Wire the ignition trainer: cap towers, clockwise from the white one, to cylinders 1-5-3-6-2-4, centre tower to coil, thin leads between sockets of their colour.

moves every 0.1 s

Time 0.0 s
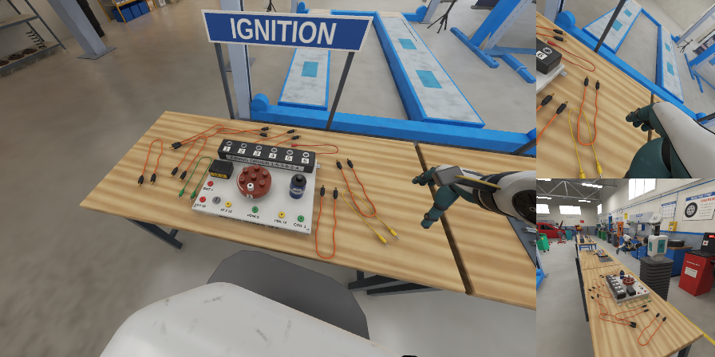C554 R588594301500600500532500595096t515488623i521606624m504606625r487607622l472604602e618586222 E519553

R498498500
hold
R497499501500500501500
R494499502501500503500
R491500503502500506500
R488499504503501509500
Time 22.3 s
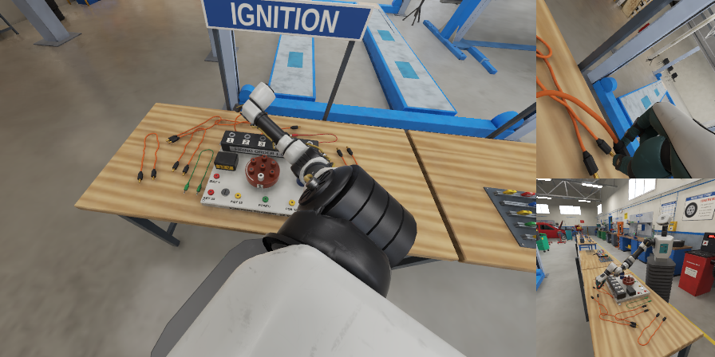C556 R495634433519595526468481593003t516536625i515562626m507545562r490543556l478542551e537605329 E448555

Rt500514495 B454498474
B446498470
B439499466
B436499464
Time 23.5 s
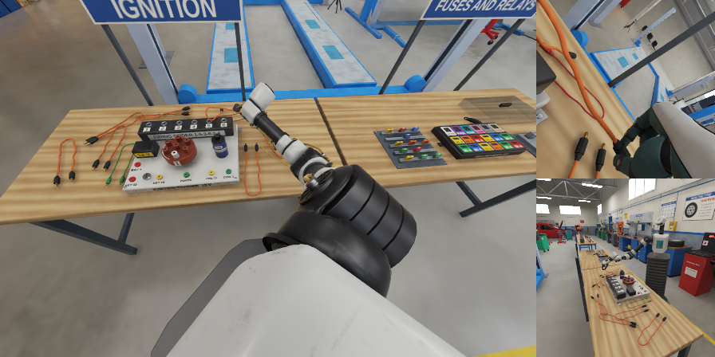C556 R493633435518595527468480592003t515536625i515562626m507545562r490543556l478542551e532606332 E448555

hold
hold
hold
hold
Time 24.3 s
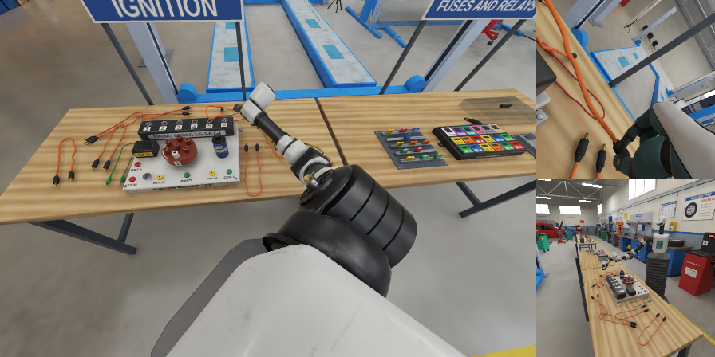C556 R494633434519595526468481593003t515536625i515562626m507545562r490543556l478542551e534606331 E448555

R499497498500500501500
R493494497499502507500
R485489495497503513500
R476485493495504520500
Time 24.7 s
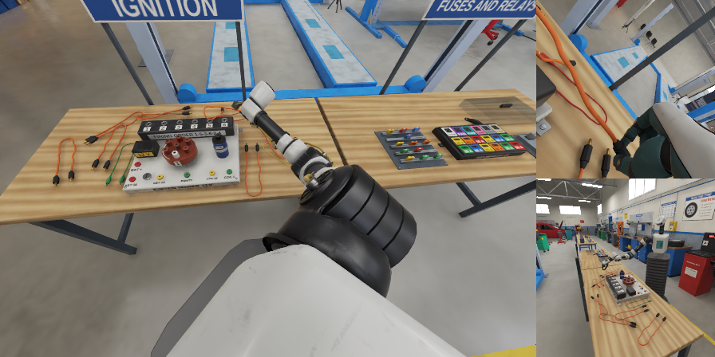C556 R490632433510597524472480594003t515536625i515562626m507545562r490543556l478542551e534605331 E448555

R471483492494506525500
R468482491493507528500
R466481490493507529500
R466481490493507530500
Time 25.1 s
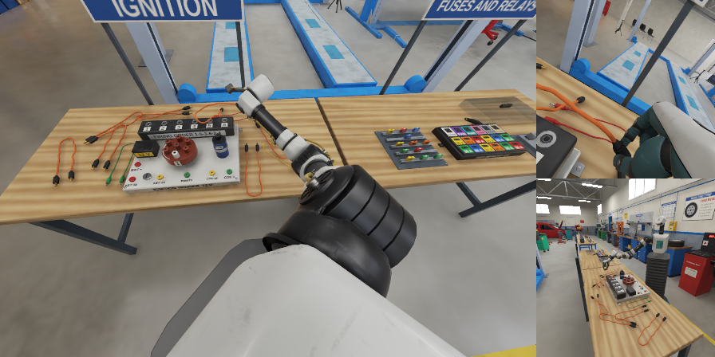C556 R476625429474595515489481598003t515536625i515562626m507545562r490543556l478542551e534604332 E448555

R466482490493507530500
R465483490493507531500
R466486489493507530500
R472495491494506526500
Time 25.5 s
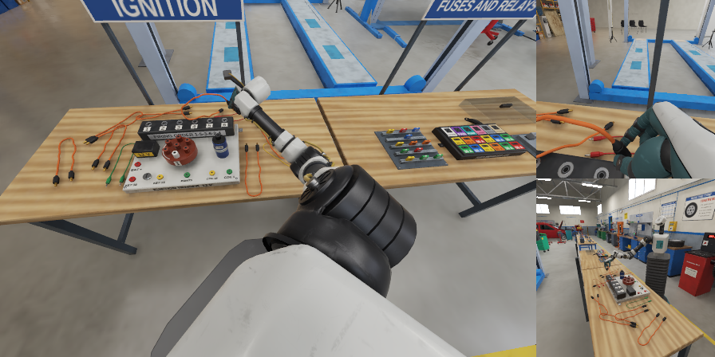C556 R459618425436576511506491599003t514535625i515562626m507545562r490543556l478542551e533606331 E448555

R480504493495505522500
R490513496496504517500
R498517498498503511500
R501517498
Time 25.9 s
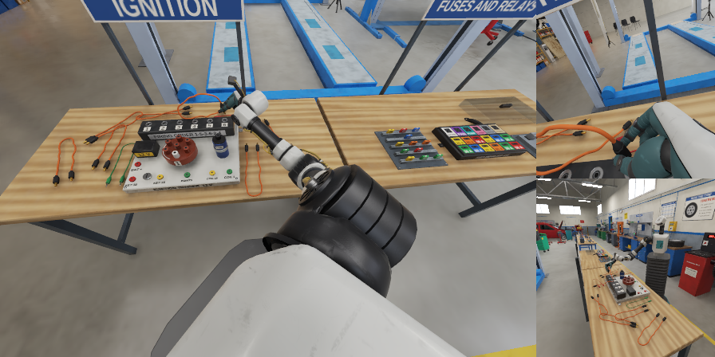C556 R453621424420560511513499599003t514535625i515562626m507545562r490543556l478542551e533610327 E448555

R501513498500500502500
R500506498
hold
hold
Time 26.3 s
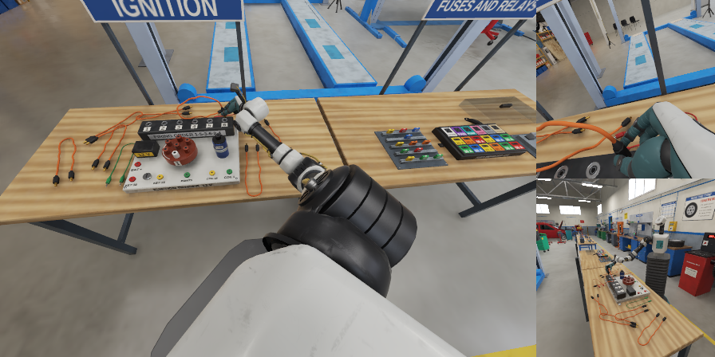C556 R453626424419557511513500599003t514535625i515562626m507545562r490543556l478542551e532611326 E448555

hold
R497501498
R493505498
R494505498
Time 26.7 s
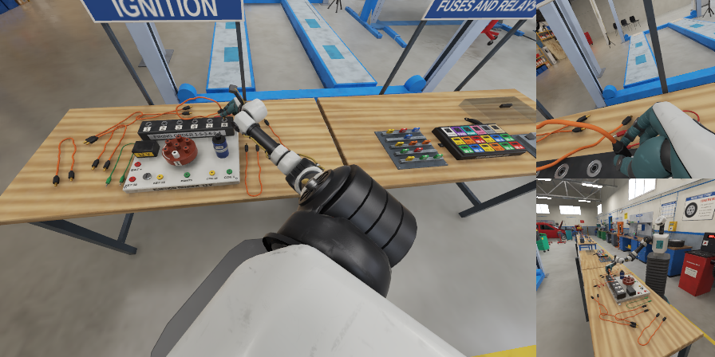C556 R451628424419557511513500599003t514535625i515562626m507545562r490543556l478542551e530611325 E448555

R498503498
R500502499
R500502499
R500501498
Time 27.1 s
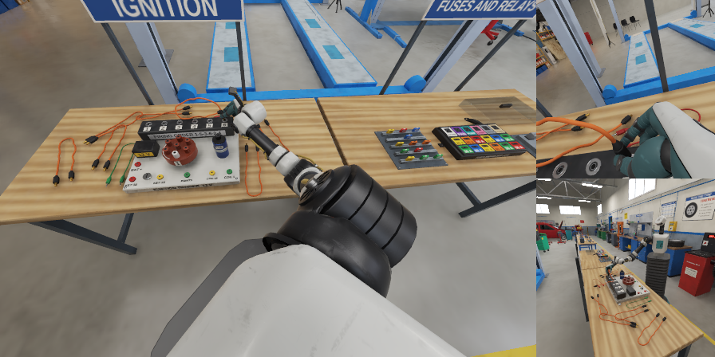C556 R451630424419557511513500599003t514535625i515562626m507545562r490543556l478542551e529612325 E448555

R500501498
hold
Rt501517494i503482494
Rt502520492i504479492
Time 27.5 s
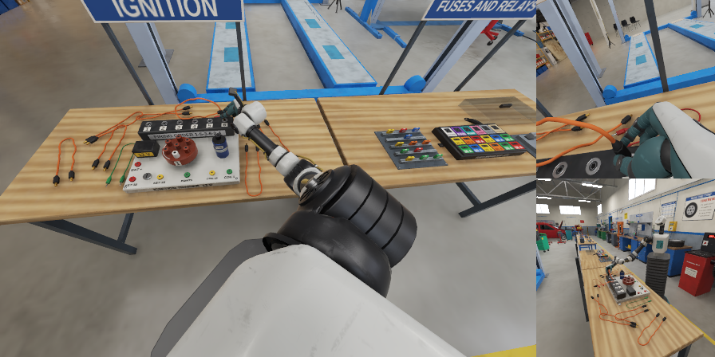C556 R451630424419557511513500599003t515536625i515561626m507545562r490543556l478542551e529612325 E448555

Rt502523491i504476490
Rt503527489i505473488
R500500500t503529487i505470486
R500499502t503526489i505473488
